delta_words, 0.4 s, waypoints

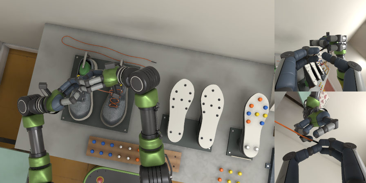R -212 1018 171, -98 10 -15, 1 -80 -61, 0, tips 0 -5 128, 12 5 131, -12 4 130. L -202 1048 163, 87 -16 47, 22 -73 -64, 5, tips 0 12 130, 12 -10 131, -12 -10 131. Base. Camera 1452, -1 99 13, 100 1 0

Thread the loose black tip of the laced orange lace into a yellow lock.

R away 1t500501500i500500500m500499500 L right 8 up 6 away 4 tipnear 1 ccw 1 tipright 4 open 1t500500500i500499500m500501500
